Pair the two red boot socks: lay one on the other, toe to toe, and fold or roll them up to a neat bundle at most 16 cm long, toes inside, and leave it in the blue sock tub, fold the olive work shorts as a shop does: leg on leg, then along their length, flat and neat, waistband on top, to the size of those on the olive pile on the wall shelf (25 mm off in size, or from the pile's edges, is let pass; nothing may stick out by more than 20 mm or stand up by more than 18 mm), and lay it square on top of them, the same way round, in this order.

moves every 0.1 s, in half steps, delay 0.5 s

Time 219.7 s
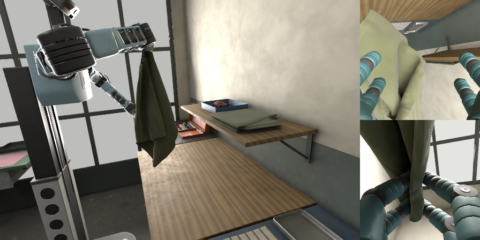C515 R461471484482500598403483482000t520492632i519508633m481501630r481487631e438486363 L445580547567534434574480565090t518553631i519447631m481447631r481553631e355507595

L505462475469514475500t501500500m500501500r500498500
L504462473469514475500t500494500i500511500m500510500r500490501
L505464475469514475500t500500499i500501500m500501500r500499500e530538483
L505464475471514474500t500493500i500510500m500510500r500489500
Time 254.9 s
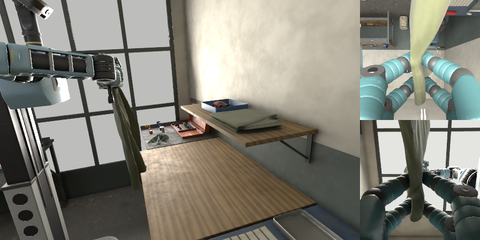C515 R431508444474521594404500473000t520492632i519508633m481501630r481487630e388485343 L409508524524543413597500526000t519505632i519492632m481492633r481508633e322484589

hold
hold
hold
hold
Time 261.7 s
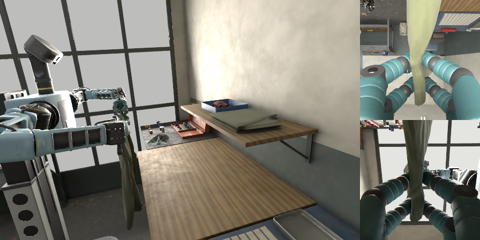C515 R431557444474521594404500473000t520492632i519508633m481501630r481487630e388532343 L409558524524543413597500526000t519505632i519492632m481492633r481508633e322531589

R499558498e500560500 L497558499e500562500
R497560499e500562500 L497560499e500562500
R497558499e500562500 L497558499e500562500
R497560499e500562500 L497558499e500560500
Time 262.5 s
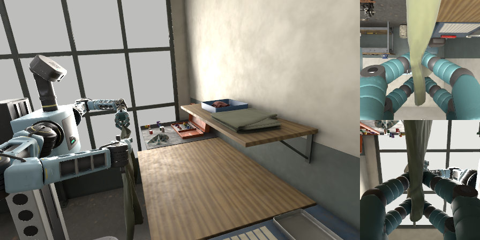C515 R431577444474521594404500473000t520492632i519508633m481501630r481487630e388551343 L409577524524543413597500526000t519505632i519492632m481492633r481508633e322550589

R499536498e500546500 L497536499e500548500
R499526498e500534500 L497526499e500534500
R497516499e500520500 L497516499e500520500
hold
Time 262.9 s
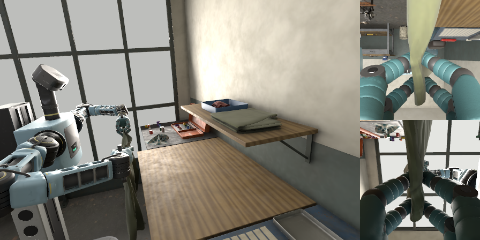C515 R431586444474521594404500473000t520492632i519508633m481501630r481487630e388561343 L409586524524543413597500526000t519505632i519492632m481492633r481508633e322560589

hold
hold
hold
hold
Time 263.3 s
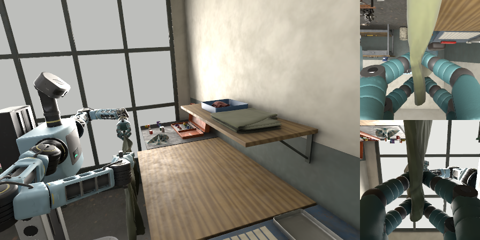C515 R431592444474521594404500473000t520492632i519508633m481501630r481487630e388569343 L409592524524543413597500526000t519505632i519492632m481492633r481508633e322568589

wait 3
R500502500 L500502500
R511508502497500507500 L512510504497500507500
R526518507497500514500 L524518508497500514500
R537524509494500520500 L535524510494500520500
R543528511494500520500 L541528512495500522500
R541528509493500522500 L541528512495500522500
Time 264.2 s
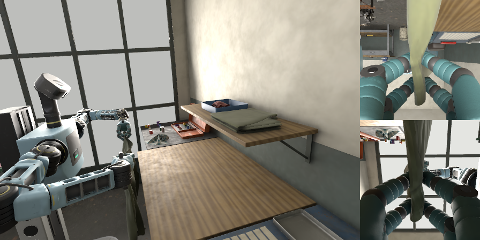C515 R431593444474521594404500473000t520492632i519508633m481501630r481487630e388570343 L409593524524543413597500526000t519505632i519492632m481492633r481508633e322569589

R540528510493500522500 L539528513495500522500
R540528510494500523500 L539526513495500522500
R541528512494502520500 L539528513494498520500
R543530511494502520500 L541528512494498520500
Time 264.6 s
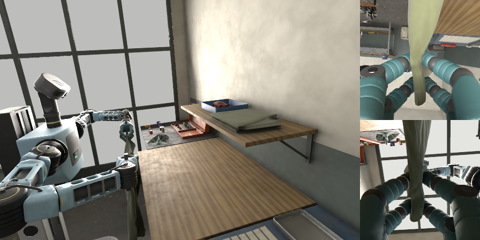C515 R435596445472521594404492473000t520492632i519508633m481501630r481487630e392572344 L413596525520543412596508526000t519505632i519492632m481492633r481508633e326572590

R541528509493502522500 L539528513495498522500
R540528510494502523500 L539528513495500522500
R540526510492502524500 L539526513495498522500
R537526509490504525500 L535526510495496525500
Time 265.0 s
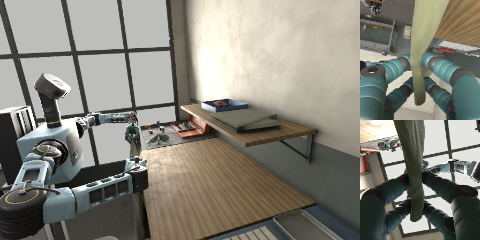C515 R442601447469520593406479473000t520492632i519508633m481501630r481487630e400576347 L420600527514542410595521525000t519505632i519492632m481492633r481508633e336578591

R532522508486504526500 L533524510496492527500
R529522508484506527500 L529522508495490529500
R529520508485506529500 L529520508495490529500
R529520508485506529500 L529522508494488530500
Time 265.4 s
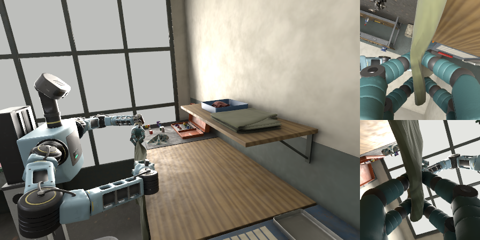C515 R449605449467520592409466475000t520492632i519508633m481501630r481487630e407580351 L427605530509541409591533524000t519505632i519492632m481492633r481508633e345582590

R529520508485508529500 L530522509494488530500
R529522508484508530500 L528522510494488530500
R529520508484508530500 L528522510494490530500
R529520508484506530500 L529522508494490530500
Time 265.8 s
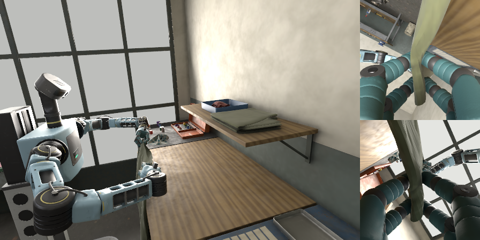C515 R455609450466521592415451480000t520492632i519508633m481501630r481487630e412583356 L432609531507539408584548526000t519505632i519492632m481492633r481508633e352586589

R529520508485506529500 L529522508494490530500
R529522508485506529500 L529520508495488529500
R529520508485508529500 L527520509495488529500
R529520508484508530500 L529522508494488530500
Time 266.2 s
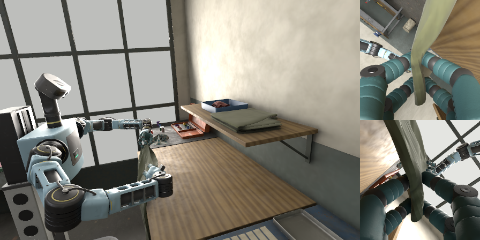C515 R460613451466523591424436488000t519492632i519508633m481501630r481487630e416584359 L438613533506536407573562529000t519505632i519492632m481492633r481508633e357588587

R529520508484508530500 L530522509494488530500
R529520508484506530500 L530522509495488532500
R528520506484506527500 L527520509495490529500
R519514504489504519500 L518514505497492521500
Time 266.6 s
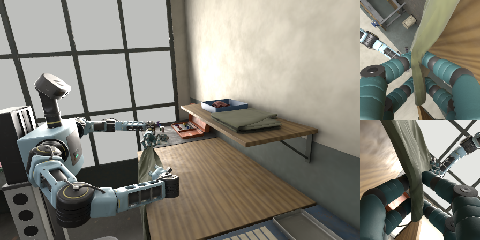C515 R465617453465525590436423496000t519492632i519508633m481501630r481487631e420586364 L443617534505534406559575530000t519505632i519492632m481492633r481508633e363590584

L508506502498496511500
hold
hold
hold
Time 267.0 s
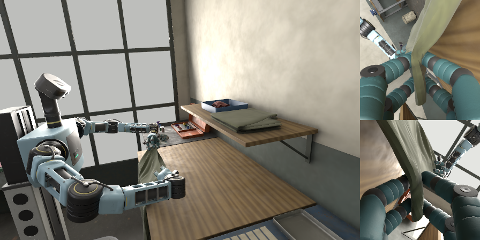C515 R470621454464527589450414506000t519492632i519508633m481501630r481487631e424587369 L448621536505531405543585531000t519505632i519492632m481492633r481508633e368592581

hold
hold
hold
L498498501
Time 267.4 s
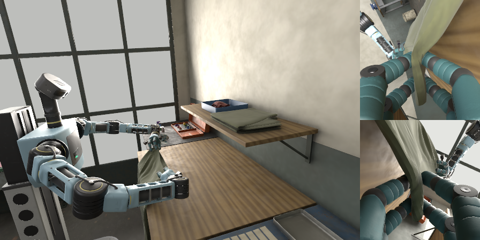C515 R472622455463528589456411509000t519492632i519508633m481501630r481487631e426587372 L450622536505530405536588530000t519505632i519492632m481492633r481508633e371592579

hold
hold
hold
hold
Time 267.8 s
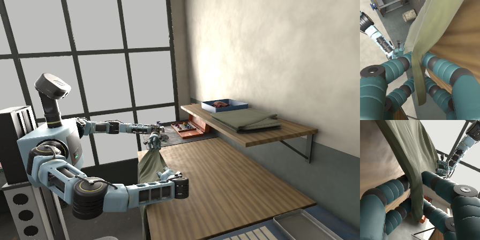C515 R472622455463528589455411510000t519492632i519508633m481501630r481487631e426587372 L450622536505530405536588530000t519505632i519492632m481492633r481508633e371592579

hold
hold
hold
hold
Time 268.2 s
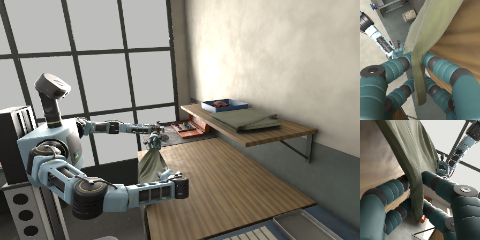C515 R472622455463528589455411510000t519492632i519508633m481501630r481487631e426587372 L450622536505530405536588530000t519505632i519492632m481492633r481508633e372592579

hold
hold
hold
hold
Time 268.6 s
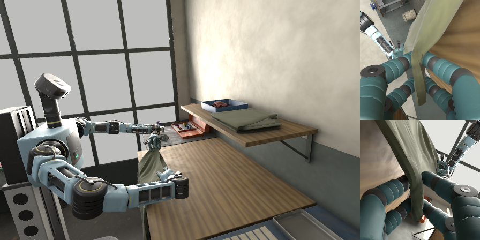C515 R472622455463528589455411510000t519492632i519508633m481501630r481487631e426587372 L450622536505530405536588530000t519505632i519492632m481492633r481508633e372592579

hold
hold
hold
hold
